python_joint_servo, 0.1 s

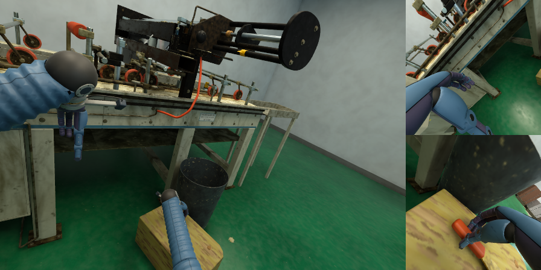R joints 57 13 11 58 -30 -78 70, 890 -605 220, 1 -1 -100, 13 -99 1, 24, tips 19 27 146, 24 67 144, 6 65 143, -11 64 138. L joints 101 10 -57 97 40 -108 63, 818 -109 784, 0 0 -100, -100 0 0, 116, tips 15 27 139, 23 -111 142, 6 -111 142, -11 -112 137. Torso joints 57. Head -39 2. Camera 264 -59 1091, 69 -63 -36, -57 -78 26
right.servo_j([0.998, 0.224, 0.193, 1.012, -0.525, -1.354, 1.223])
right.gripper.move(0.024)
right.move_thumb(0.019, 0.027, 0.146)
right.move_index(0.024, 0.067, 0.144)
right.move_middle(0.006, 0.065, 0.143)
right.move_ring(-0.011, 0.064, 0.138)
left.servo_j([1.768, 0.176, -0.999, 1.686, 0.696, -1.892, 1.093])
left.gripper.move(0.116)
left.move_thumb(0.015, 0.027, 0.139)
left.move_index(0.023, -0.111, 0.142)
left.move_middle(0.006, -0.111, 0.142)
left.move_ring(-0.011, -0.112, 0.137)
torso.move(0.057)
head.move(-0.679, 0.035)

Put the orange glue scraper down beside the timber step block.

right.servo_j([1.002, 0.225, 0.193, 1.005, -0.524, -1.354, 1.222])
right.gripper.move(0.009)
right.move_thumb(0.020, 0.045, 0.144)
right.move_index(0.023, 0.055, 0.140)
right.move_middle(0.006, 0.058, 0.141)
right.move_ring(-0.011, 0.061, 0.137)
head.move(-0.679, 0.037)
